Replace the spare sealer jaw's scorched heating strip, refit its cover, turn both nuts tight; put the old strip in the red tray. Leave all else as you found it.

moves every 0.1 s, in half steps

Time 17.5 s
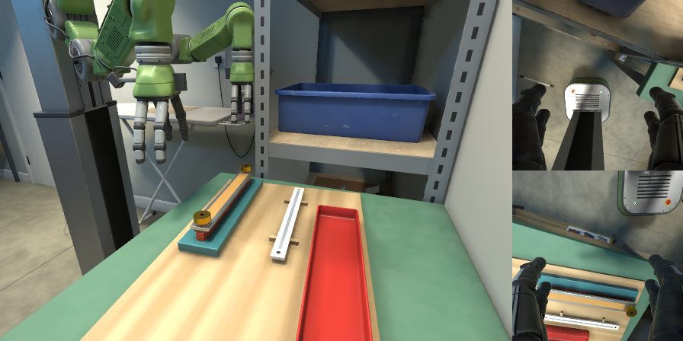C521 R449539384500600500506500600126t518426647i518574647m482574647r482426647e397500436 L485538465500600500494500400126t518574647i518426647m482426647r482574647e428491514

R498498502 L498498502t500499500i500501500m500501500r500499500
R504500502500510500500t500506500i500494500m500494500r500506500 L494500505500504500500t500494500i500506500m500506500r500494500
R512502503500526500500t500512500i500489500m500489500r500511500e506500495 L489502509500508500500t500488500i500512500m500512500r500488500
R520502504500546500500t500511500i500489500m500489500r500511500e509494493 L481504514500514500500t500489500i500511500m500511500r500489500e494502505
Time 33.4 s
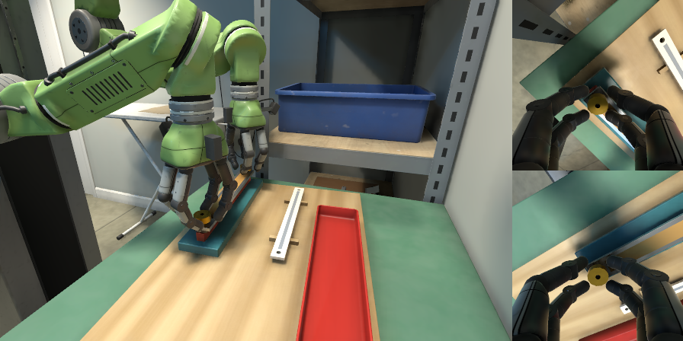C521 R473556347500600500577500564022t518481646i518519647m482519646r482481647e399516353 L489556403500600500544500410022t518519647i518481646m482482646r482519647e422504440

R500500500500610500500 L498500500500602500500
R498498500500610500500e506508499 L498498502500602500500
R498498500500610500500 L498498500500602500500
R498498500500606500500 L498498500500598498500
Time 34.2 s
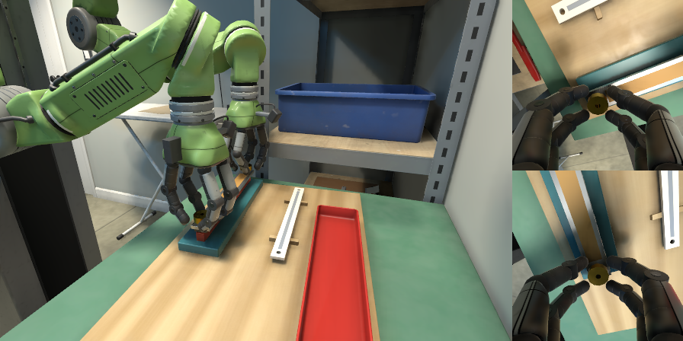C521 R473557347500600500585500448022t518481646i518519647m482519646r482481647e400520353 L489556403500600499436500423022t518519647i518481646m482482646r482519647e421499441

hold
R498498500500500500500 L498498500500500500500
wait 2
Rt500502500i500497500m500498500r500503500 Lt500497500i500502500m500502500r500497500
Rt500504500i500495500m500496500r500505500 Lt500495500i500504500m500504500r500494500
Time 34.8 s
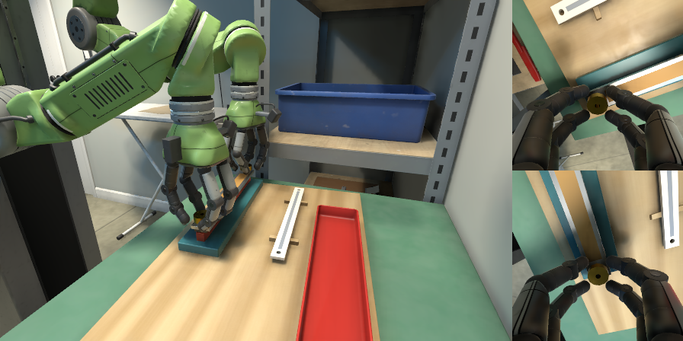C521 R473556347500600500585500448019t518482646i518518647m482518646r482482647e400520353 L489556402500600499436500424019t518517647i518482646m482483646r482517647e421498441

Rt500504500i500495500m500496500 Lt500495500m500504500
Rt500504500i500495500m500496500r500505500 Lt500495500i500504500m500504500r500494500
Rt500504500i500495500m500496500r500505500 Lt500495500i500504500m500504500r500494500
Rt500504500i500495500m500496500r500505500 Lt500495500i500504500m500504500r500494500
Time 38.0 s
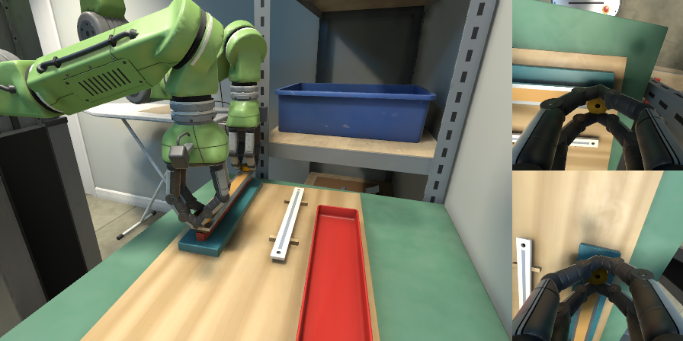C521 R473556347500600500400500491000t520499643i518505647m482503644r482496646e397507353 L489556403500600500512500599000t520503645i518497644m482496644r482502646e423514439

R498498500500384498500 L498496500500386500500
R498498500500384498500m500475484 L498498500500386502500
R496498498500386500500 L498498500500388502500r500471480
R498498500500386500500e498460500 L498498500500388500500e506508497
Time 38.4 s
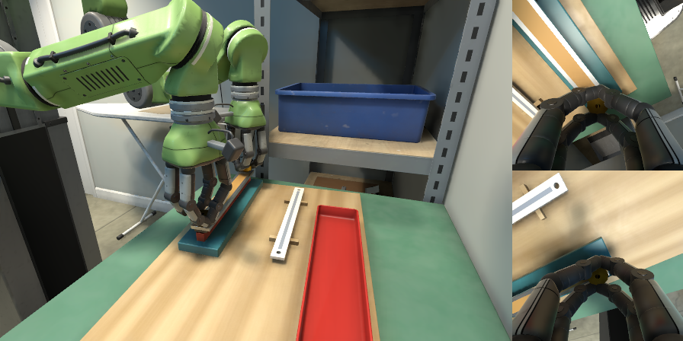C521 R473556347500600500443500418000t520499643i518506647m482502644r482496646e396504353 L489556403500600500432500574000t520503645i518497644m482496644r482502646e424516439

R498498500500388500500 L498496500500390500500
R498498500500406500500i500468479 L498498500500408500500
R498498500502432500500m500475484 L498498500500432500500t499482489
R498498500502462500500 L498498500500462500500t499484490i500522487m500524486r500474483
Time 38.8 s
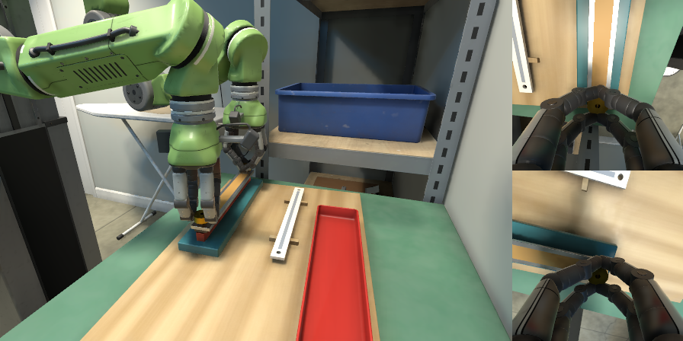C521 R473556347500600500502500400000t520500643i518506647m482502644r482495647e396498353 L489556403500600500402500521000t520503645i518497644m482496644r482502646e425518439

Lt499486492i500519489m500521489r500477486
Lt498488493i500517491m500519490r500479487
R498498500500500500500
hold
Ri500469479 Li500517491m500518491r500480488
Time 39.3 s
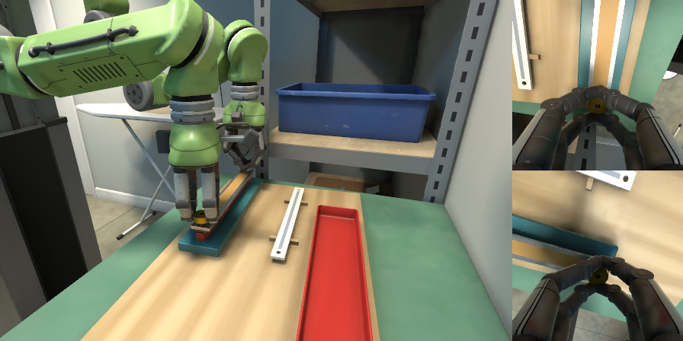C521 R473556347500600500504500400000t520500643i518507648m482502644r482496646e396498353 L489556403500600500402500519000t519503645i518497644m482496644r482502646e425518438

R498498500500504500500t499507496i500477486m500484491r500521487 L498498500500502500500t499494496i500510494m500511494r500488492
R498498500500506500500t499493501i500496495m500502499r500502496 L498498500500506500500t499506500i500496500m500497500r500504498
R498498500500508500500t499483504i500509499m500515503r500488500 L498498500498508498500t499514502i500486502m500487502r500515501
R498496500500512498500t499482504i500514500m500517503r500485501 L496496500498512498500t499516503i500483503m500484503r500517502
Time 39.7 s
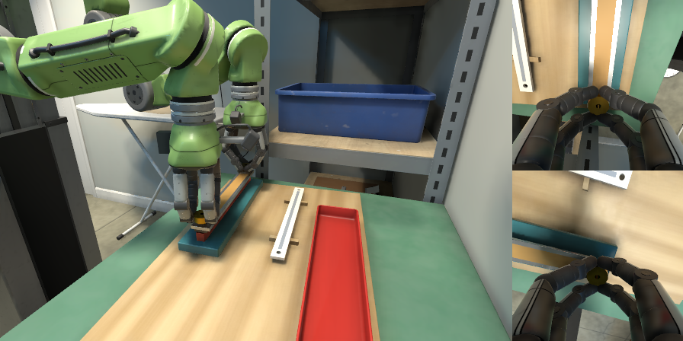C521 R473556347500600501499501400005t519488645i518510646m482509645r482491645e396498353 L489556402500600499403500524007t519512646i518490645m482490645r482510645e425518439

R498496500500530498500t499486503i500515501m500517503r500484502 L496496500500530500500t499513502i500484503m500485503r500516502
R496500502500552500500t499496501i500507501m500508501r500492501 L498498500500552500500t500504501i500494501m500494501r500508501
R498500500500578502500i500502500m500502500r500498500 L498498500500578500500i500499500m500499500r500501500
R500498500500598500500i500499500m500499500r500501500 L498500502500598500500t500498500
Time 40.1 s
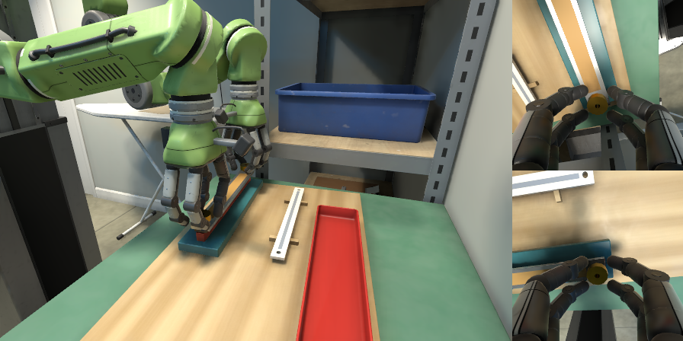C521 R473556347500600501453501412022t518481647i518520646m482520647r482480647e396500353 L488556402500600499425500566023t518519647i518480647m482481647r482520647e424517439

R498498500498608500500m500498500 L498500502500606500500
R498498502500608500500 L498498502500606498500i500501500r500499500
R498500502500608500500 L498498500500606498500
R498500500500608500500 L498500500500608500500
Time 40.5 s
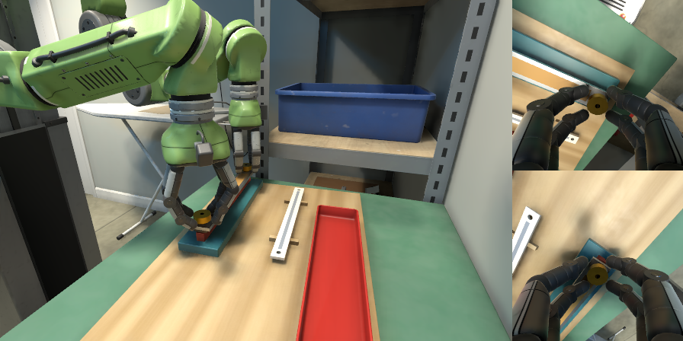C521 R473556347500600500403501475021t518481647i518519646m482519647r482481647e396503353 L488556402500600499496501600021t518519647i518481647m482481647r482519647e424515439

R498498500500608502500 L500498500500608500500
R498498500500608502500 L498498500500608500500
R498500500500610500500 L498498500500608498500
R498498502500610500500 L498500502500608498500
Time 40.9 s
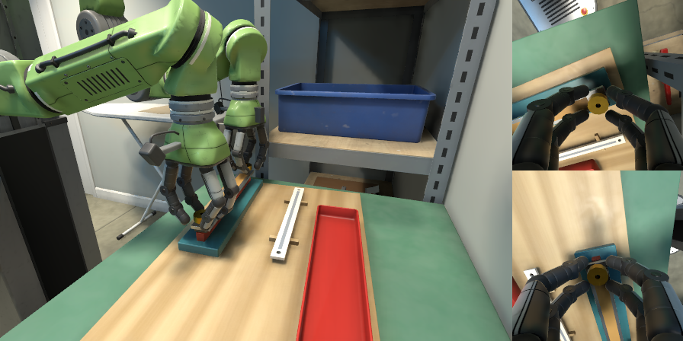C521 R473556347500600501416500555021t518481647i518519646m482518647r482481647e397507353 L489556402500600499571500570021t518519647i518481647m482481647r482519647e423512439

R498498502500608500500 L498498502500608500500
R498498500500608500500 L498500502500608500500
R498500500500610502500 L498500500500608498500
R498500500500610502500 L498500500500608498500
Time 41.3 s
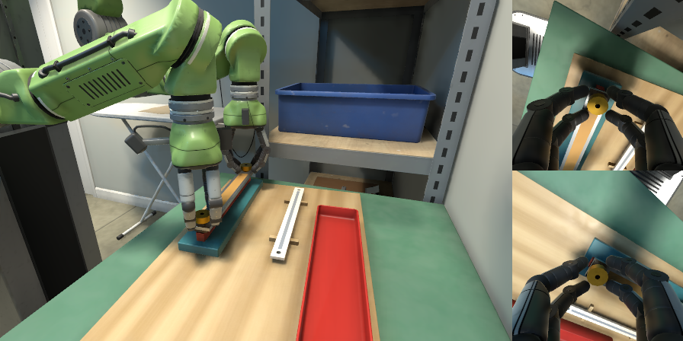C521 R473556347500600501484499599021t518481647i518519646m482518647r482481647e398511353 L488556402500600500600500496021t518519647i518481647m482481647r482519647e423510440

R498498500500608500500 L498498500500608500500
R498498502500608500500 L498498502500608500500
R500498500500610500500 L498498500500608498500
R498500500500610500500 L498498500500608498500
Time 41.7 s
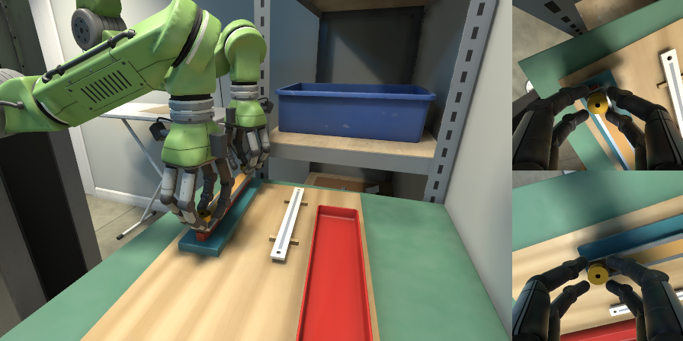C521 R473556347500600500562499579021t518481647i518519646m482518647r482481647e398514353 L488556402500600500565500424021t518519647i518481647m482481647r482519647e422507440

R498500502500610500500 L498498500500608500500
R498498500500610500500 L498500502500608500500
R498498500500608502500 L498500502500608500500
R498498500500606502500 L498498500500606500500
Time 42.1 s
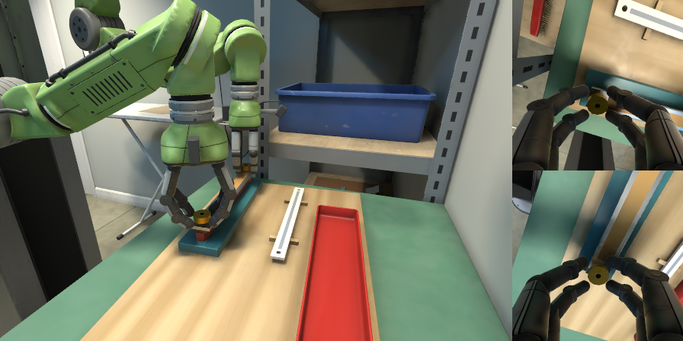C521 R473556347500600500600500507021t518481647i518519646m482518647r482481647e399517353 L489556402500600500488500401021t518519647i518481647m482481647r482519647e422503440

R498498502500588500500 L498498500500588500500
R498500502500564500500 L498498502498564498500
R498500500500536500500 L498498500498536498500
L498500500500512500500
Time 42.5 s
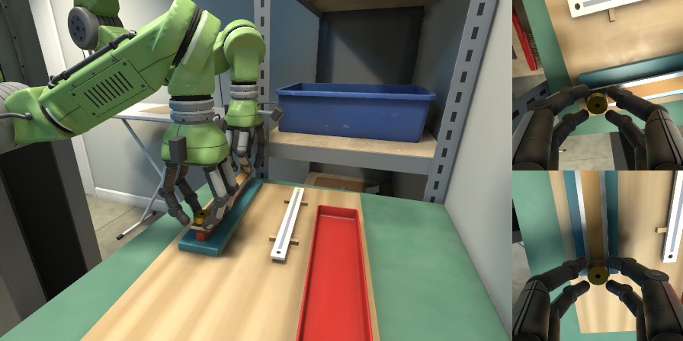C521 R473556347500600500594500467021t518481647i518519646m482518647r482481647e400519353 L488556402500600499450499413021t518519647i518481647m482481647r482519647e421501441

hold
hold
Rt500506499i500496500m500495500r500505500 Lt500494500i500505500m500506500r500495500
hold
Rt500506500i500496500m500495500r500505500 Lt500494500i500505500m500506500r500495500
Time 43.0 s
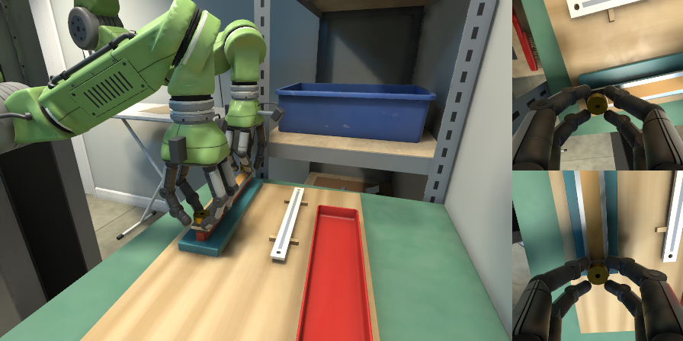C521 R473556347500600500594500467014t518485646i518516646m482515647r482484647e400519353 L489556402500600500450500413013t518514647i518485647m482485647r482516647e422501440

Rt500504500i500496500m500495500r500505500 Lt500494500i500505500m500506500r500494500
Rt500504500i500496500m500495500r500505500 Lt500494500i500505500m500506500r500495500
Rt500505500i500496500m500494500r500505500 Lt500494500i500505500m500506500r500494500
Rt500505500i500495500m500494500r500505500 Lt500495499i500506500m500501499r500494500
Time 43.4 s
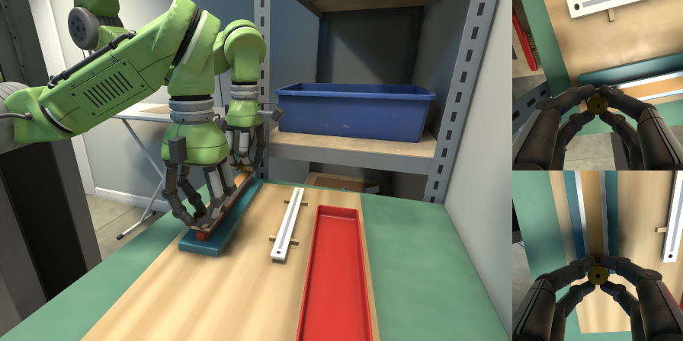C521 R473556347500600500594500467005t518490647i518512647m482510647r482490647e400519353 L489556402500600500450500413002t518508648i518490647m482490648r482510647e422501440

Rt500499500i500495500m500494500r500505500 Li500506500r500494500
Rt500504498i500495498m500494497r500506498 Lt500494497i500507497m500509496r500493497
Rt500513493i500484491m500482490r500517491 Lt500486493i500517490m500521490r500482490
Rt500518491i500478488m500477486r500521487 Lt500483490i500522486m500526487r500478486
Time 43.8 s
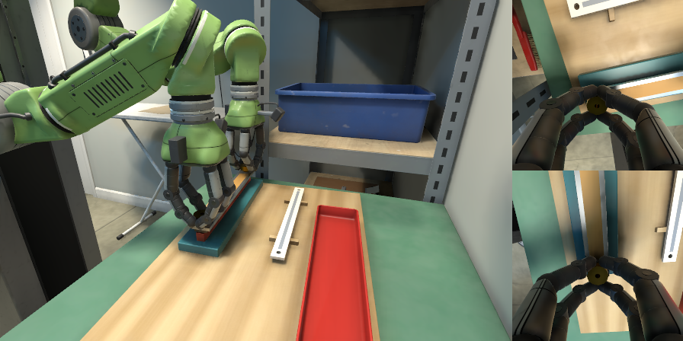C521 R473556347500600501595500467000t518493646i518508646m482506646r482494646e400519353 L489556402500600500450500413000t519504646i518493647m482494645r482506647e421501440

Rt500515492r500520488 Lt500484491
R498496500500486500500t500514493 L498496502500486500500i500522487r500478487
R498496500500462500500m500478488r500520489 L498496502500462500500t500484491i500523487m500522488
R498496500500432498500i500483491m500477487r500521488 L498496500500434500500r500478488
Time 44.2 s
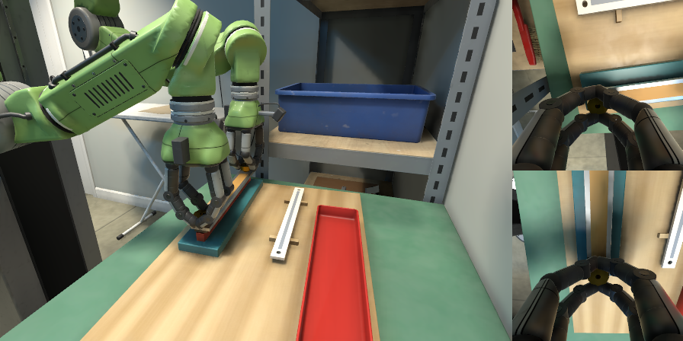C521 R473556347500600501598501480000t519497644i518504643m482505646r482495645e400519353 L489556403500600500462499407000t520501645i518495645m482498644r482505645e421502440

R498496500500406498500t499514492i500481489m500474485r500524486 L498496500500408500500i500522488r500478487
R498496500500390500500t499516491i500478487m500473483r500524485 L498496500500392500500t499485492i500523487m500521488r500477486
R498496500500386500500t499517490i500476485m500472481r500526483 L498496500500388500500t498483490i500526484m500523485r500474483
R498496502500386498500 L498496500500388500500t498482489i500528482m500525484r500472482
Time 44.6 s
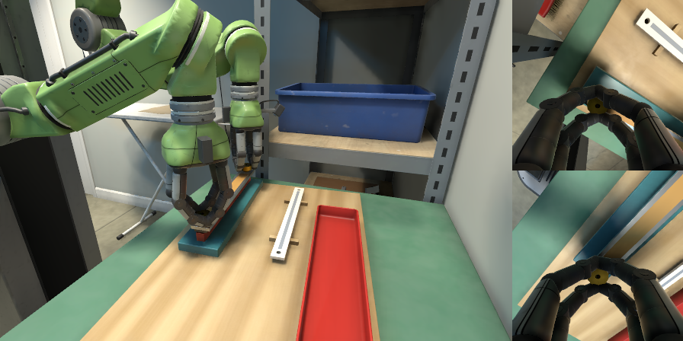C521 R473556347500600500583500555000t520498644i518504644m482504645r482497644e399516353 L488556402500600499537499407000t520501645i518494645m482498644r482505645e422505440

R498496502500386498500r500526484 L498496500500388500500
R498496500500386500500 L498496502500388500500
R498496500500386500500 L498496500500388500500
R496496502500386498500 L498496500500386502500
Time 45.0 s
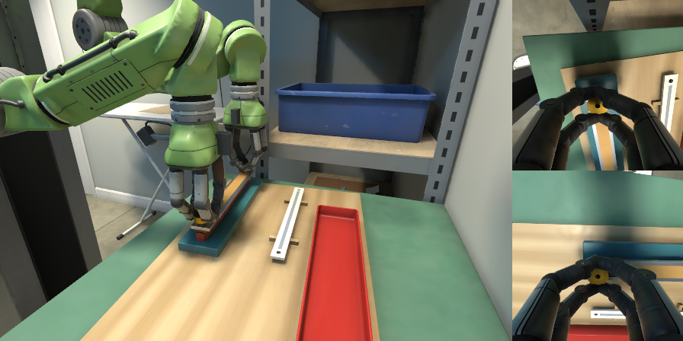C521 R473556347500600501512499599000t520498644i518504644m482503645r482497644e398513353 L489556402500600499594499466000t519500644i518495645m482498644r482504645e422509440

R496496500500386498500 L498496502500388502500
R498496500500386500500 L498496502500388500500
R496496500500386500500 L498496500500388500500
R496496500500386498500 L498496500500388500500
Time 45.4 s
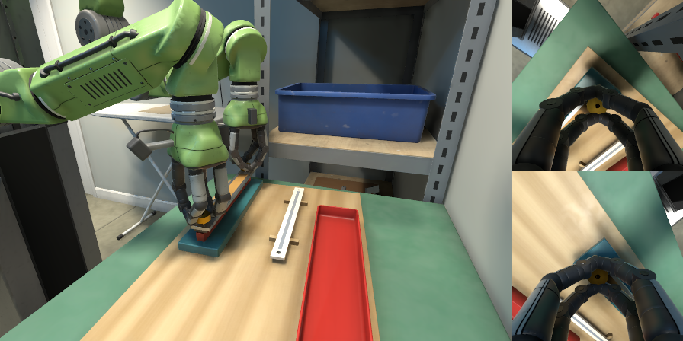C521 R473556347500600501432499573000t520498644i518504644m482503645r482498644e398510353 L489556402500600499587500549000t519500644i518495645m482498644r482505645e423512440

R498496500500386498500 L498496500500388500500
R498496500500386498500 L498496500500388502500
R496496500500386500500 L498496500500388502500
R498496500500386500500e498472500 L498496500500388500500
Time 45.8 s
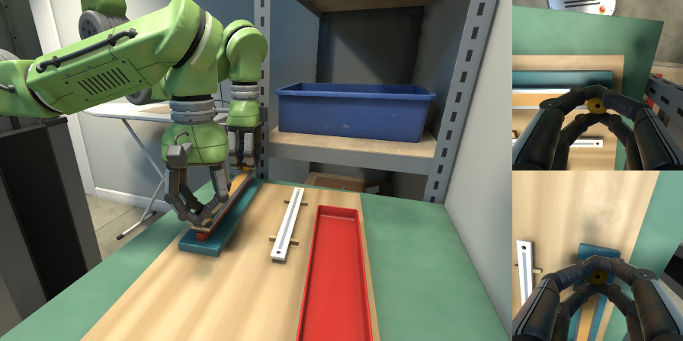C521 R473556347500600500400500495000t520498644i518504644m482503645r482497644e397507353 L489556403500600500520500598000t519500644i518494645m482498644r482505646e424515439

R498496500500386498500r500526483 L498496500500390500500
R498496500500386498500 L496496500500390500500
R498496500500386500500 L498496500500388500500
R498496500500386500500 L498496500500386500500
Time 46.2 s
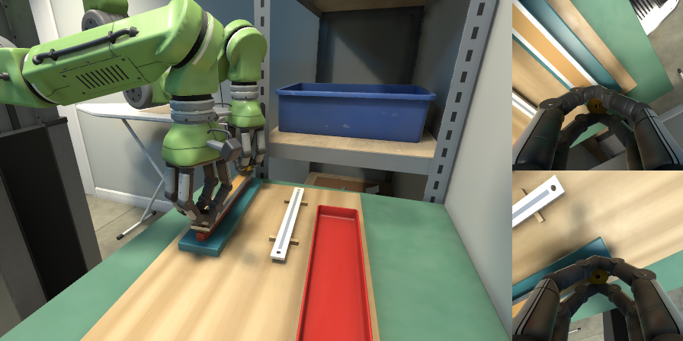C521 R473556347500600500439500421000t520498644i518504643m482503645r482498644e396502353 L489556403500600500440500580000t519500644i518494645m482498644r482505646e424517439

R498496500502386498500 L498496500500388500500
R498496500502398498500 L498496500500400500500
R498496500500418500500 L498496500498420500500
R498496500500446500500 L498496500498448500500
